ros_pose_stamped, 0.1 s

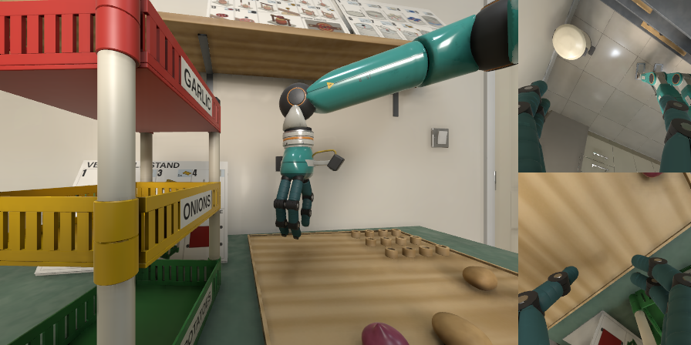R 444 -340 990, -1 0 -100, -37 93 0, 62, tips 0 -40 146, 12 39 146, -12 38 146. L 234 522 1116, 0 0 -100, 0 -100 0, 126, tips 0 75 145, 12 -74 147, -12 -74 147. Base. Head -36 0. Camera 180 -53 1089, 81 -59 0, -59 -81 0
right_pose: {position: {x: 0.4437, y: -0.3397, z: 0.9900}, orientation: {x: 0.189, y: -0.982, z: 0.001, w: 0.003}}
right_gripper: {position: 0.0616}
right_thumb: {thumb_x: 0.0000, thumb_y: -0.0400, thumb_z: 0.1456}
right_index: {index_x: 0.0115, index_y: 0.0390, index_z: 0.1464}
right_middle: {middle_x: -0.0115, middle_y: 0.0385, middle_z: 0.1461}
left_pose: {position: {x: 0.2343, y: 0.5217, z: 1.1158}, orientation: {x: 1.000, y: -0.001, z: 0.000, w: 0.000}}
left_gripper: {position: 0.1261}
left_thumb: {thumb_x: 0.0000, thumb_y: 0.0751, thumb_z: 0.1454}
left_index: {index_x: 0.0115, index_y: -0.0740, index_z: 0.1466}
left_middle: {middle_x: -0.0115, middle_y: -0.0740, middle_z: 0.1465}
base: {forward: 0.0000, left: 0.0000, turn_left: 0.000}
head: {pan: -0.630, tilt: 0.000}

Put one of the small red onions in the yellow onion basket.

right_pose: {position: {x: 0.4425, y: -0.3500, z: 0.9610}, orientation: {x: 0.189, y: -0.982, z: 0.001, w: 0.001}}
right_thumb: {thumb_x: 0.0000, thumb_y: -0.0400, thumb_z: 0.1457}
right_index: {index_x: 0.0115, index_y: 0.0386, index_z: 0.1463}
right_middle: {middle_x: -0.0115, middle_y: 0.0388, middle_z: 0.1461}
left_pose: {position: {x: 0.2341, y: 0.5217, z: 1.1161}, orientation: {x: 1.000, y: -0.001, z: 0.000, w: 0.000}}
base: {forward: 0.0001, left: 0.0001, turn_left: 0.000}
